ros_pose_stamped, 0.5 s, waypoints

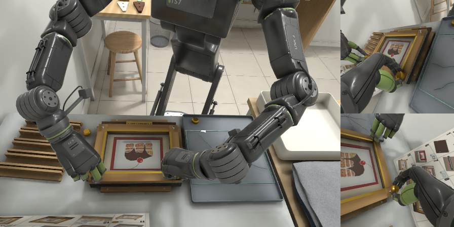R 622 -49 876, -1 2 -100, 28 96 1, 16, tips 15 32 124, 24 63 125, 6 62 125, -10 43 56, -22 42 51. L 521 158 859, 0 0 -100, 21 98 0, 15, tips 16 -31 124, 24 -62 125, 7 -60 125, -10 -43 56, -22 -42 51. Base. Camera 828 210 1452, -64 -20 -75, -39 92 9
right_pose: {position: {x: 0.6216, y: -0.0485, z: 0.8756}, orientation: {x: -0.143, y: -0.990, z: -0.008, w: 0.005}}
right_gripper: {position: 0.0159}
right_thumb: {thumb_x: 0.0149, thumb_y: 0.0316, thumb_z: 0.1238}
right_index: {index_x: 0.0238, index_y: 0.0629, index_z: 0.1246}
right_middle: {middle_x: 0.0055, middle_y: 0.0622, middle_z: 0.1249}
right_ring: {ring_x: -0.0101, ring_y: 0.0432, ring_z: 0.0558}
right_little: {little_x: -0.0219, little_y: 0.0418, little_z: 0.0511}
left_pose: {position: {x: 0.5211, y: 0.1577, z: 0.8589}, orientation: {x: 0.104, y: 0.995, z: -0.002, w: 0.001}}
left_gripper: {position: 0.0154}
left_thumb: {thumb_x: 0.0157, thumb_y: -0.0310, thumb_z: 0.1238}
left_index: {index_x: 0.0243, index_y: -0.0625, index_z: 0.1252}
left_middle: {middle_x: 0.0067, middle_y: -0.0603, middle_z: 0.1248}
left_ring: {ring_x: -0.0101, ring_y: -0.0432, ring_z: 0.0556}
left_little: {little_x: -0.0221, little_y: -0.0417, little_z: 0.0507}
base: {forward: 0.0000, left: 0.0000, turn_left: 0.000}

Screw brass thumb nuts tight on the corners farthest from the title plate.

right_pose: {position: {x: 0.6198, y: -0.0502, z: 0.8694}, orientation: {x: -0.143, y: -0.990, z: -0.006, w: 0.004}}
right_gripper: {position: 0.0007}
right_thumb: {thumb_x: 0.0167, thumb_y: 0.0463, thumb_z: 0.1189}
right_index: {index_x: 0.0222, index_y: 0.0544, index_z: 0.1220}
right_middle: {middle_x: 0.0056, middle_y: 0.0559, middle_z: 0.1224}
right_ring: {ring_x: -0.0100, ring_y: 0.0428, ring_z: 0.0558}
right_little: {little_x: -0.0214, little_y: 0.0415, little_z: 0.0514}
left_pose: {position: {x: 0.5194, y: 0.1582, z: 0.8556}, orientation: {x: 0.105, y: 0.994, z: 0.000, w: -0.002}}
left_gripper: {position: 0.0006}
left_thumb: {thumb_x: 0.0184, thumb_y: -0.0470, thumb_z: 0.1188}
left_index: {index_x: 0.0222, index_y: -0.0510, index_z: 0.1215}
left_middle: {middle_x: 0.0066, middle_y: -0.0559, middle_z: 0.1234}
left_ring: {ring_x: -0.0104, ring_y: -0.0425, ring_z: 0.0559}
left_little: {little_x: -0.0217, little_y: -0.0417, little_z: 0.0510}
base: {forward: 0.0001, left: 0.0000, turn_left: 0.000}
